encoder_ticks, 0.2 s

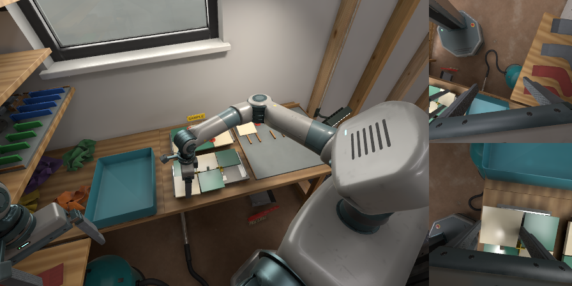R joints 86 10 -90 95 -98 82 24, 575 91 70, 7 13 -99, 88 -47 0, 107. L joints -5 119 16 113 121 -87 28, 435 479 315, 0 0 -100, 0 100 0, 128. Torso joints 615. Base. Camera 88 289 817, 56 -43 -70, -65 -75 -6
3025,2157,1028,3134,936,2982,2326,107,1994,3405,2230,3334,3421,1053,2362,128,615,0,0,2048

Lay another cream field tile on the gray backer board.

3015,2160,1022,3137,925,2975,2328,97,1994,3405,2229,3334,3420,1053,2362,128,615,0,0,2048
